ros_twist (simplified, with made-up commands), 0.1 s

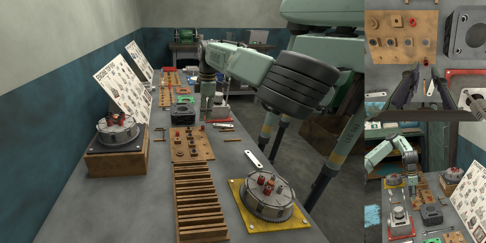R 408 -296 90, 0 0 -100, -59 -81 0, 28. Base. Camera 903 116 431, -58 -64 -51, -75 67 1

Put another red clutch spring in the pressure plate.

twist: {linear: {x: 0.000, y: -0.006, z: -0.065}, angular: {x: 0.00, y: 0.00, z: 0.00}}
gripper: {position: 0.028}
cmd_vel: {linear: {x: 0.000, y: 0.000}, angular: {z: 0.00}}
